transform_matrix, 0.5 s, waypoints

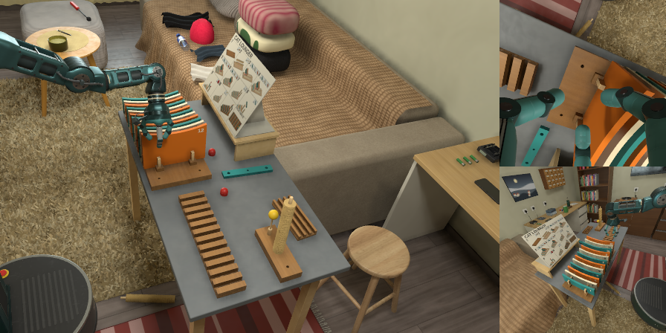R 596 43 990, 0 1 -100, 13 99 0, 47, tips 0 -32 153, 27 16 152, -27 16 152. Base. Camera 283 -1204 2014, 37 65 -66, 91 -41 11
matrix: -0.991 0.134 -0.003 0.596 0.134 0.991 0.005 0.043 0.004 0.005 -1.000 0.990; gripper: 0.047; thumb: 0.000 -0.032 0.153; index: 0.027 0.016 0.152; middle: -0.027 0.016 0.152
base: 0.000 0.000 0.000

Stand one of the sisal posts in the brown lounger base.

matrix: -0.732 -0.681 -0.005 0.597 -0.681 0.732 0.009 0.043 -0.002 0.011 -1.000 0.990; gripper: 0.046; thumb: 0.000 -0.031 0.153; index: 0.027 0.015 0.152
base: 0.001 0.000 0.000
